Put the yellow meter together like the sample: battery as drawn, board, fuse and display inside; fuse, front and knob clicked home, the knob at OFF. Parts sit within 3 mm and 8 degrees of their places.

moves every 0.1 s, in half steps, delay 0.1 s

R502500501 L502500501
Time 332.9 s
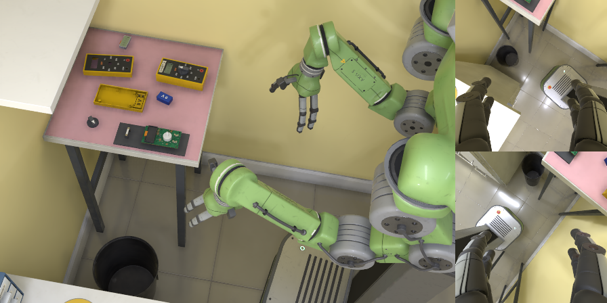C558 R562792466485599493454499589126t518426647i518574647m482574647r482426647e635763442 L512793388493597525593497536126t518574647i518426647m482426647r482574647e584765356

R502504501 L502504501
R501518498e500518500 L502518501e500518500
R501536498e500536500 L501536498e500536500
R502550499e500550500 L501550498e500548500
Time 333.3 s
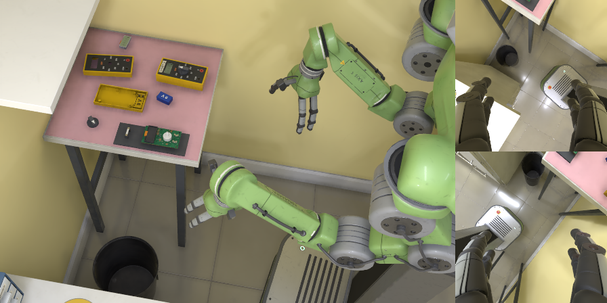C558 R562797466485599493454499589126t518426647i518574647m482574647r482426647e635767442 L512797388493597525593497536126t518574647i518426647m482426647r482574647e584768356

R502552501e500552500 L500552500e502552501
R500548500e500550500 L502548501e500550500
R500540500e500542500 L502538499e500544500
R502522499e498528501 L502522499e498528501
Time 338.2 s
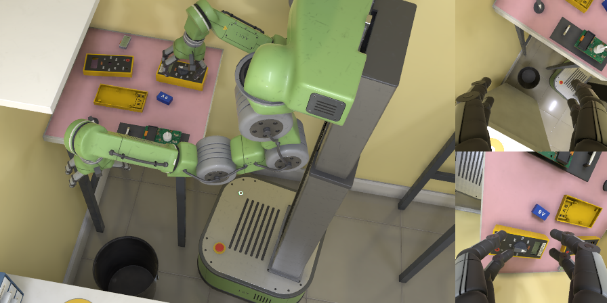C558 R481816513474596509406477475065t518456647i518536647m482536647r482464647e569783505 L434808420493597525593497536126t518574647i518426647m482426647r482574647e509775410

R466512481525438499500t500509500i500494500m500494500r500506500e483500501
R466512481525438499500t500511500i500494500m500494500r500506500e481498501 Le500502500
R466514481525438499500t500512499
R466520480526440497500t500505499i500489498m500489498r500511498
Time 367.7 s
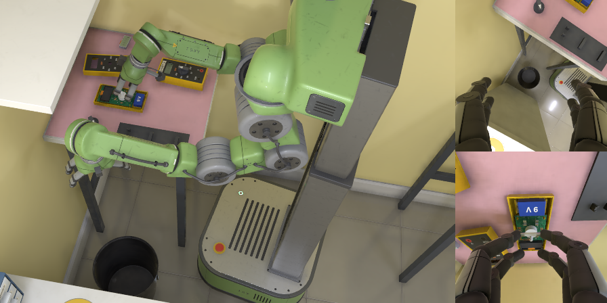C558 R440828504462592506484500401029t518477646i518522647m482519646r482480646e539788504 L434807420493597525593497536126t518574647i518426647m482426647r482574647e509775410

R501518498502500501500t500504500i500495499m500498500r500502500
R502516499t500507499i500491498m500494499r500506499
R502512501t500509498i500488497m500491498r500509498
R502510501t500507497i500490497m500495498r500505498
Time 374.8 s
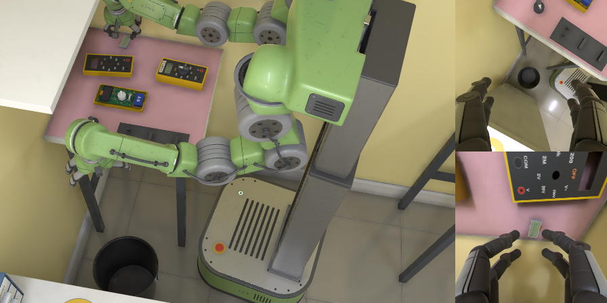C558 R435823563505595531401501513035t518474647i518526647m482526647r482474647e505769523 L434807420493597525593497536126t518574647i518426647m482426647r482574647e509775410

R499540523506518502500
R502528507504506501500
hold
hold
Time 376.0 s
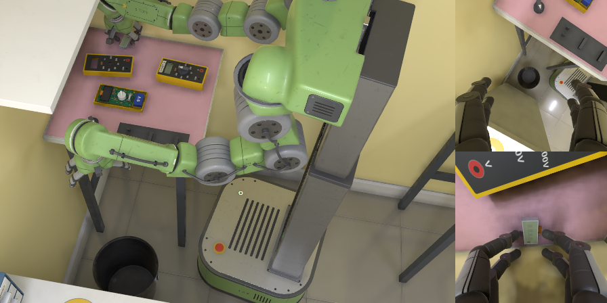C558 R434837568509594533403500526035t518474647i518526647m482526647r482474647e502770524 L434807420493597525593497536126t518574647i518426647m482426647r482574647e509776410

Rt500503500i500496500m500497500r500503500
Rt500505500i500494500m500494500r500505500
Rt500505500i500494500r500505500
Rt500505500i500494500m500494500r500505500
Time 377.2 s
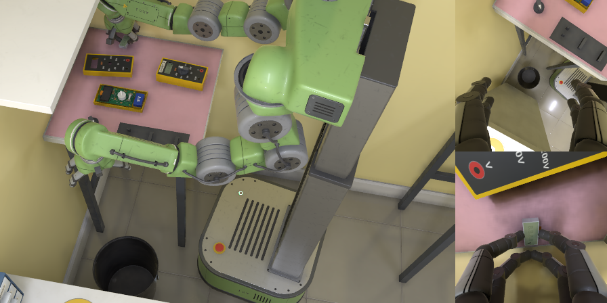C558 R434837567509594533403500526020t518483646i518519647m482506642r482494642e503770524 L434807420493597525593497536126t518574647i518426647m482426647r482574647e509776410

R502476499t500506499i500486495m500502501r500498501
R500452492t500504499i500489496m500504501r500496501
R496442463499498502500t500503499i500491497m500505502r500494502
R493452431500496500500t500503499i500492497m500506502r500494502
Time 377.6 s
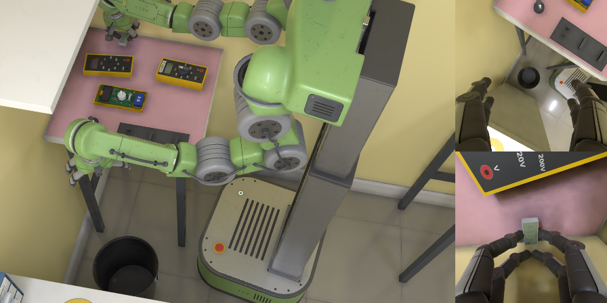C558 R434830565508594533403499525021t518482647i518519647m482509644r482490644e503770523 L434807420493597525593497536126t518574647i518426647m482426647r482574647e509776410

R489468405500496500500t500502499i500494498m500505502r500495502
R486480394500496500500m500504501r500496501
R485488389501496498500m500503501
R485488389500494500500i500495498
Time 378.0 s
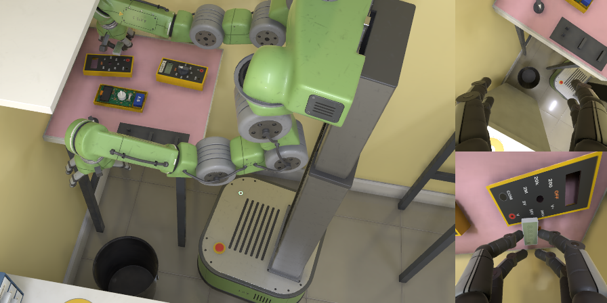C558 R431825544507594534402499522022t518481647i518519647m482514646r482485645e503770513 L434807420493597525593497536126t518574647i518426647m482426647r482574647e509776410

R484488391500494500500t500505499i500491497m500498499r500503499
R487490390t500507498i500488496m500494498r500506498
R486488392498496499500t500508497i500487495m500493497r500507497
R487492396498494499500t500507498i500488496r500504499
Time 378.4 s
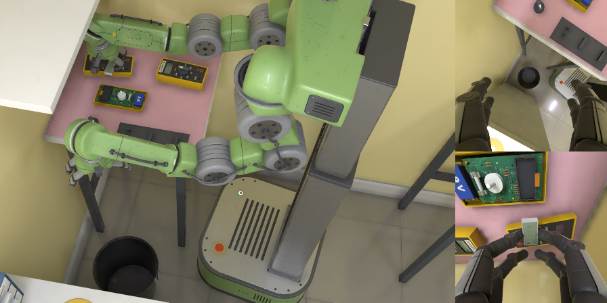C558 R427823521506594534402500519021t518482646i518519647m482510644r482489644e501768503 L434807420493597525593497536126t518574647i518426647m482426647r482574647e509776410

R490504422t501505498i500490496m500501500r500499500
R495520453t501503499i499492497m500504501r500496501
R499518481i499493498m500505502r500495502
Rt500503500
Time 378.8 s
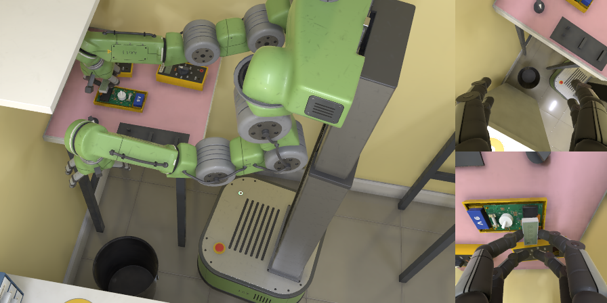C558 R425825509506594534401500517021t519481646i518519647m482512644r482488644e499767497 L434808420493597525593497536126t518574647i518426647m482426647r482574647e509776410

Rt500506498i499489496m500498500r500502500
R504498501t500507498i500487495m500495498r500505498
Rt500506498i500489496m500497499r500503499
Rt500504499i500491497m500501500r500499500
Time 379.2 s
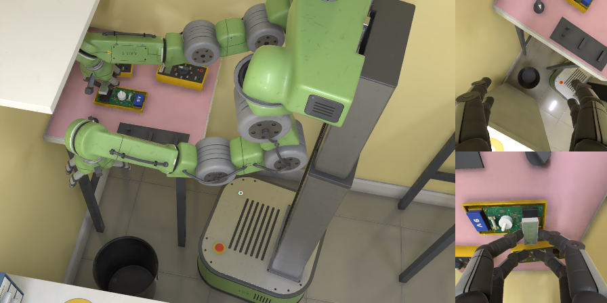C558 R425825509506594534401500517021t519482647i518519647m482509644r482490644e499767497 L434807420493597525593497536126t518574647i518426647m482426647r482574647e509776410

R501508502498498499500t500503499i500493497m500504501r500496501
R501522504493498496500t500502500i500494498m500505502r500495502
R501530504492498493500i500495498
R501526502493498494500t500504499i500493498m500501501r500499501
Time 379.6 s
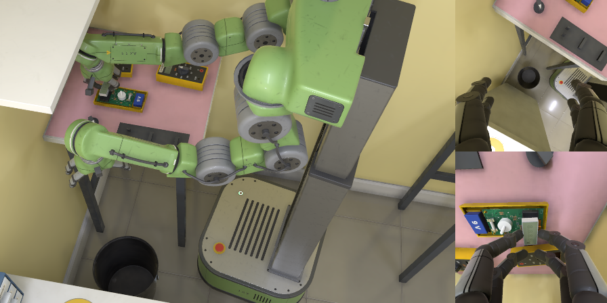C558 R425829510508595531401503516022t519481647i518519647m482514645r482485646e497766498 L434807420493597525593497536126t518574647i518426647m482426647r482574647e509776410

R501516502
R499506504t500503499i500494498m500501500
R501502502503500505500i500495498r500499500
R504502499511498514500t500502499m500502500r500498500e524520490 Le498502499
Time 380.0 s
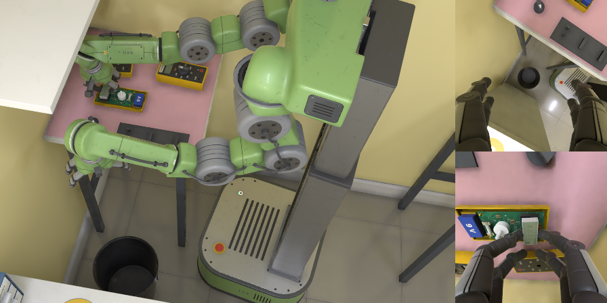C558 R424832510508595530401504515022t519481647i518518647m482515646r482485646e496766499 L434808420493597525593497536126t518574647i518426647m482426647r482574647e509776410

R507504496512498514500
Rt500503499r500499500
R504500501t500506498i500492498m500495499r500505499
Rt500510497i500488496m500490497r500510497
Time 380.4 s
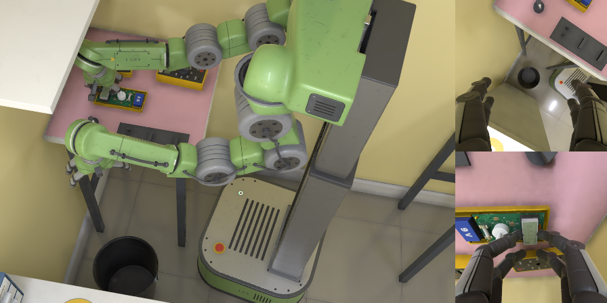C558 R425832510502594535401497514021t519481647i518517646m482515645r482484646e500770497 L434808420493597525593497536126t518574647i518426647m482426647r482574647e509776410

Rt500511496i500486495m500489496r500511496
Rt500510497i500488496m500494498r500506498
Rt500506498i500492498m500499500r500501500
Rt500502499i500497499m500502501r500498501
Rt500499500i500501500m500503501r500497501
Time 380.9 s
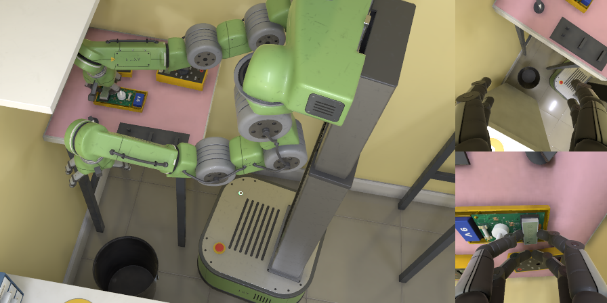C558 R425832510502594535401497514020t519482647i518517647m482507643r482492643e500770497 L434808420493597525593497536126t518574647i518426647m482426647r482574647e509776410

Rt500498500i500501500m500504501r500496501
Rt500498500i500502500m500504501r500496501
Rt500498500i500502500m500504500r500496500
Rt500496500i500505500m500508501r500492501
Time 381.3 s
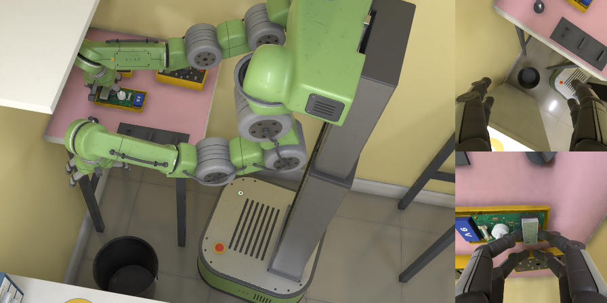C558 R425832510502594535401497514024t519479647i518519647m482511644r482488644e500770497 L434808420493597525593497536126t518574647i518426647m482426647r482574647e509776410

Rt500497500m500509501r500491501
Rt500499500m500509502r500492502
Rr500494502
Rm500504501
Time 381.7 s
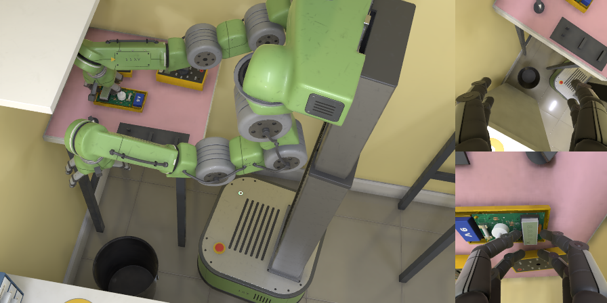C558 R425833510502594535401497514031t519476647i518523647m482520646r482480646e500770497 L434808420493597525593497536126t518574647i518426647m482426647r482574647e509776410

hold
hold
R504470501500498500500r500499500
R503444505498494499500
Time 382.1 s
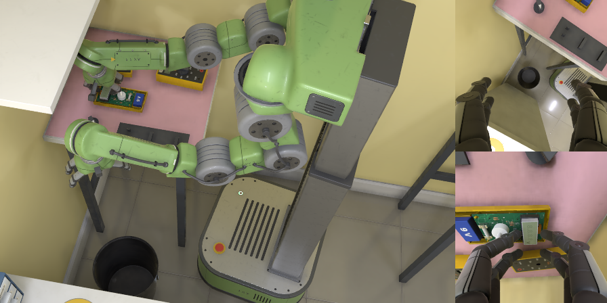C558 R425831510502594535401497514031t519477647i518523647m482523646r482477647e500769497 L434808420493597525593497536126t518574647i518426647m482426647r482574647e509776410

R502438515495476496500
R505454526492460493500t500498500i500502500m500503501r500497500
R505474533490448491500t500492500i500508500m500509501r500492500
R503490532490444491500t500487500i500513500m500514500r500487500
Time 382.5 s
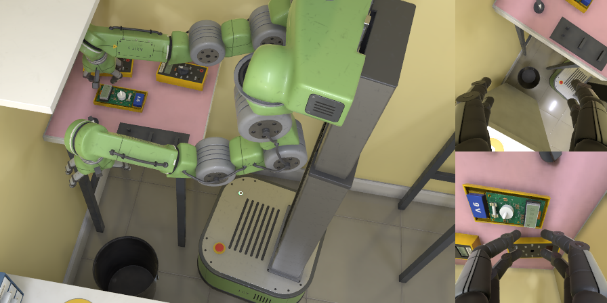C558 R425821514497595530401501489035t519474647i518525647m482526647r482474647e503769501 L434807420493597525593497536126t518574647i518426647m482426647r482574647e509776410

R503498532490442493500t500483500i500517500m500517500r500483500
R503498532492442493500t500482500i500519500m500518500r500482500
R504498535493442496500t500482500i500519500m500518500r500481500
R504498535493442496500
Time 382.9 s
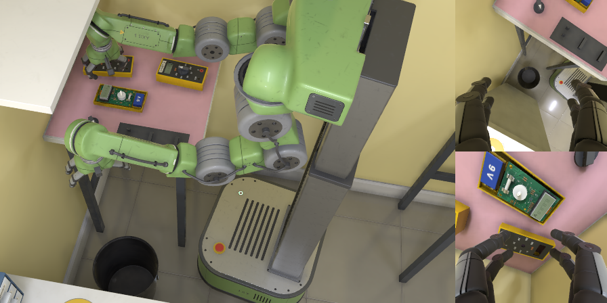C558 R425821520491597522413503450077t519453647i518546647m482546647r482454647e507771506 L434808420493597525593497536126t518574647i518426647m482426647r482574647e509776410

R505498533494440498500
R503498532496442501500
R503500532496442501500
R503498532498442501500m500501500
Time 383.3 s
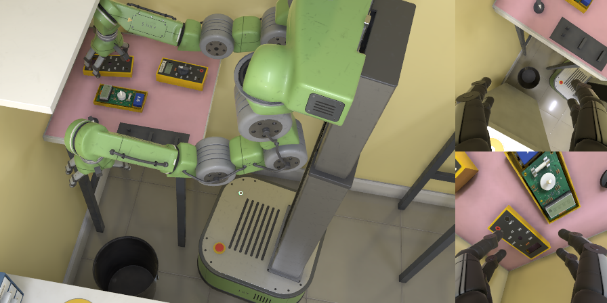C558 R425821526485598513441501419091t519447647i518553647m482553647r482447647e511772511 L434807420493597525593497536126t518574647i518426647m482426647r482574647e509776410

R503500532499440502500
R503500532499440504500
R503506532500440506500
R504516530500444506500
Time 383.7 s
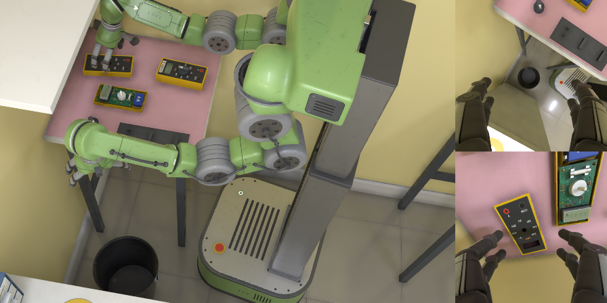C558 R425822533478598505479500402091t519447647i518553647m482553647r482447647e513773515 L434807420493597525593497536126t518574647i518426647m482426647r482574647e509776410

R504532522501460504500
R502540513501478504500
R503532505499490502500
hold
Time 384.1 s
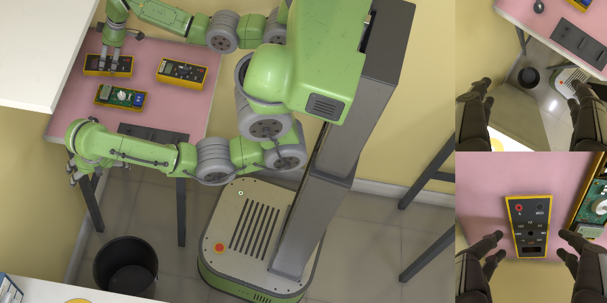C558 R425829536476597500500500400091t519446647i518553647m482553647r482447647e515776517 L434807420493597525593497536126t518574647i518426647m482426647r482574647e509776410

hold
hold
hold
R502516501
R502534501
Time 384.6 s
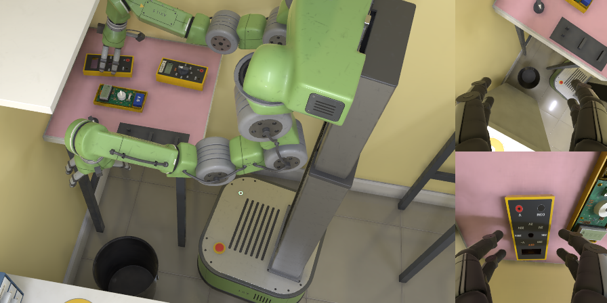C558 R425830536475597500500500400091t519446647i518553647m482553647r482447647e515776517 L434807420493597525593497536126t518574647i518426647m482426647r482574647e509776410

R502544501500502500500
R502538501
R502522499
R502506499
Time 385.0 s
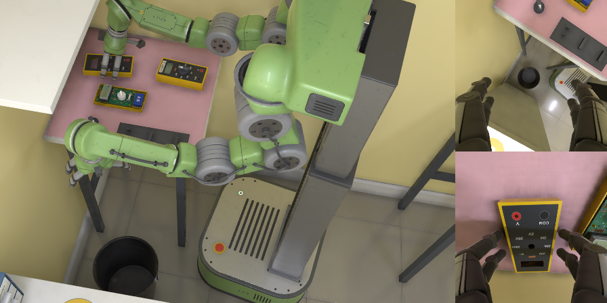C558 R425838536476597500499500400091t519446647i518553647m482553647r482447647e515779517 L434808420493597525593497536126t518574647i518426647m482426647r482574647e509776410

hold
Rt500503500i500498500m500498500r500502500
Rt500509500i500492500m500492500r500507500
Rt500512500i500489500m500489500r500511500
Rt500506500i500496500m500496500r500505500
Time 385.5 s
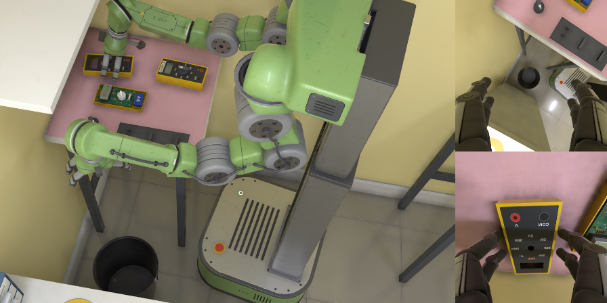C558 R425837536476597500499500400081t519452647i518549647m482549647r482450647e515779517 L434807420493597525593497536126t518574647i518426647m482426647r482574647e509776410

Rt500508499i500484499m500484499r500516499
Rt500526495i500460491m500460491r500540491
Rt500542486i500439474m500440474r500559475
Rt500544485i500440473m500440473r500561473
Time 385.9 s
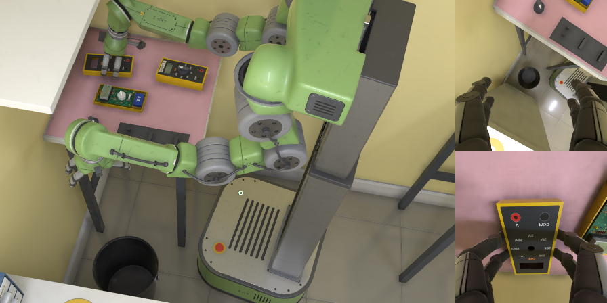C558 R425838536476597500499500400070t519457647i518543647m482543647r482457647e515779517 L434807420493597525593497536126t518574647i518426647m482426647r482574647e509776410

Rt500538489i500446479m500447479r500554479
Rt499530493i500455486m500455486r500546486
Rt499524496i500463491m500463491r500537491
Rt500520497i500468493m500469493r500531493
Rt500517498i500472495m500472495r500528495
R502496501t500516498i500475496m500475496r500526496
R502478501i500474496m500474496
R502456499t500519498i500472495m500472495r500529495
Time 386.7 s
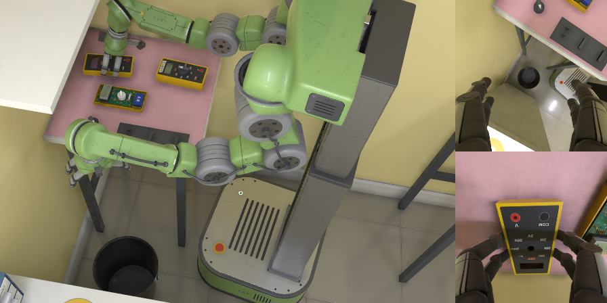C558 R425836536476597500499500400070t519457646i518543647m482543647r482457647e515778517 L434808420493597525593497536126t518574647i518426647m482426647r482574647e509776410

R505440491t500520497i500470494m500470494r500531494
R511436478500502500500t500521497i500469494m500469494r500532494
R518448453500506500500
R525464430501510498500
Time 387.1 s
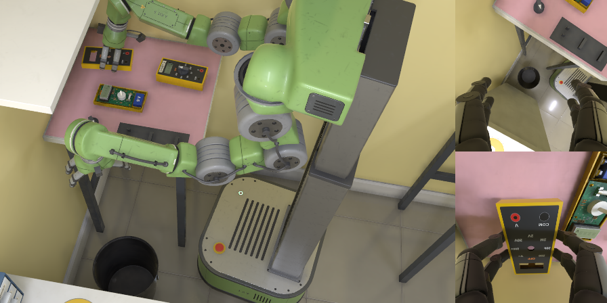C558 R426825531475597501497500400070t519457647i518543647m482543647r482457647e517777515 L434807420493597525593497536126t518574647i518426647m482426647r482574647e509776410

R530482413501512498500
R530492407500514500500
R532500407500514500500
R530500415498512499500
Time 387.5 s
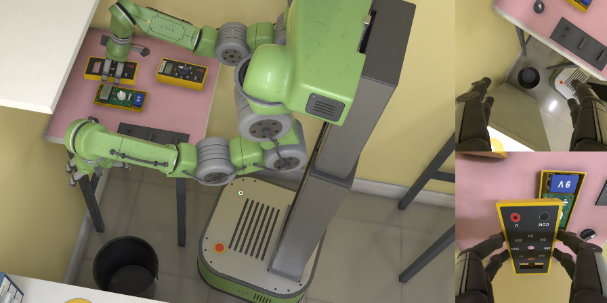C558 R432822513475597504488501401070t519457647i518543647m482543647r482457647e523780507 L434807420493597525593497536126t518574647i518426647m482426647r482574647e509776410

R523514438498508499500
R513524464
R506520487500502500500
R503506497
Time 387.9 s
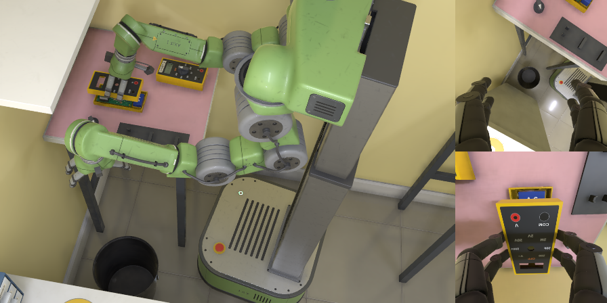C558 R435826504476597504484500401070t519457647i518543647m482543647r482457647e526782504 L434808420493597525593497536126t518574647i518426647m482426647r482574647e509776410

hold
hold
R508506500
R513516500
R515522500498498499500
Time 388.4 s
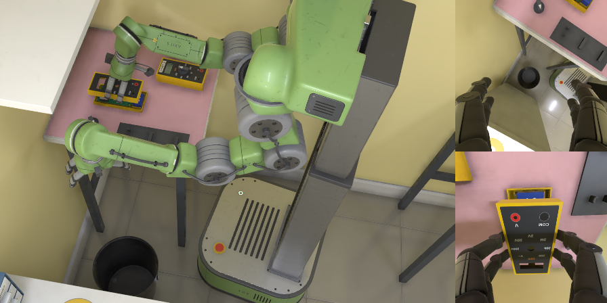C558 R436827504476597504483500401070t519457647i518543647m482543647r482457647e527783504 L434807420493597525593497536126t518574647i518426647m482426647r482574647e509776410

R513522500
R508520500
R504520499
R502518499
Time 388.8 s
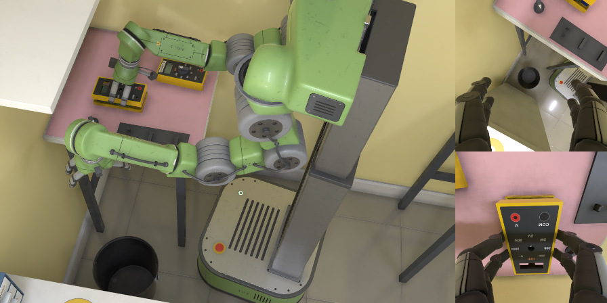C558 R438832504476597503484500401070t519457647i518543647m482543647r482457647e529785504 L434807420493597525593497536126t518574647i518426647m482426647r482574647e509776410

R502518501
hold
R502502501
hold
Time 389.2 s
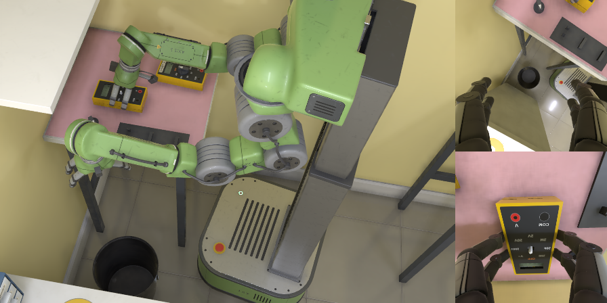C558 R437835504476597504484500401070t519457647i518543647m482543647r482457647e529786504 L434807420493597525593497536126t518574647i518426647m482426647r482574647e509776410

hold
R502508501
R502514501
R504520501
R504526501
R504532501t500520497i500470494m500470494r500531494
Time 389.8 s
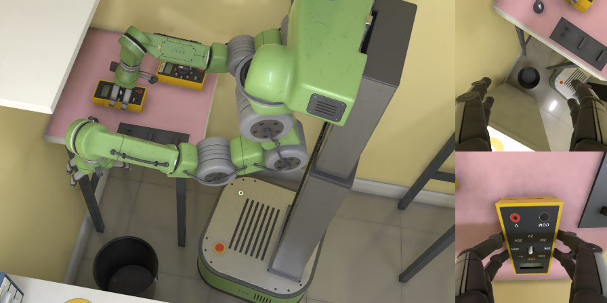C558 R437835504475597504484500401070t519457646i518543647m482543647r482457647e529786504 L434807420493597525593497536126t518574647i518426647m482426647r482574647e509776410

R504538501
R504544501
R504546501t500519498i500471495m500471495r500530495
R497502503500500500500
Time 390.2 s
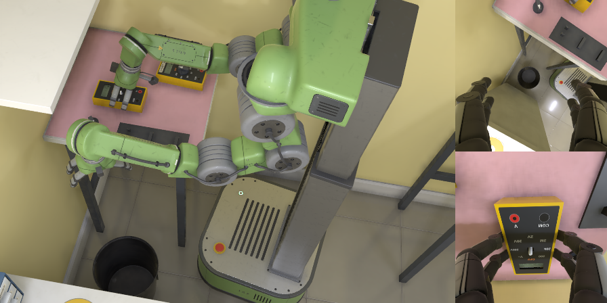C558 R437835503474596504484500401070t519456646i518542646m482542646r482456646e529786504 L435807420493597525593498536126t518574647i518426647m482426647r482574647e509776410

R497502503t500519498i500473496m500473495r500529495
hold
hold
hold
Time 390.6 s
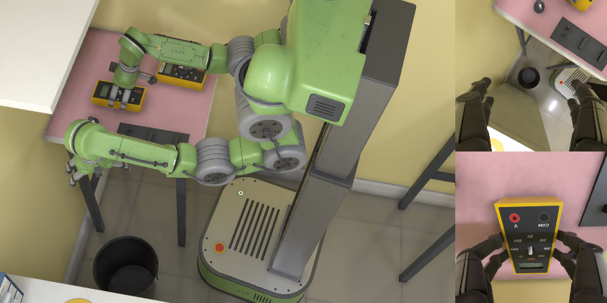C558 R437835504474597504484500401070t519456646i518542646m482542646r482456646e529786504 L433808420493597525593497536126t518574647i518426647m482426647r482574647e509776410

R502504501
Rt500511499i500483498m500483498r500518498
Rt500502500i500497500m500497500r500503500
Rt500499500i500501500m500501500r500499500
Rt500499500i500501500m500501500r500499500
